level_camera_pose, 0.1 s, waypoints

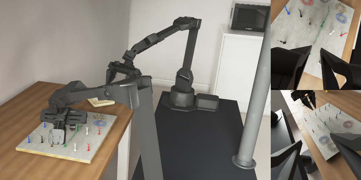R -61 462 1153, -41 65 -64, -84 -1 54, 66. L -209 547 940, 2 84 55, 100 -1 -2, 21. Camera 629, 2 38 93, 100 -6 0
R485616538459565436416499554066 L448637485502584555600499498021

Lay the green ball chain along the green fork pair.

L446639487501584554600499498021
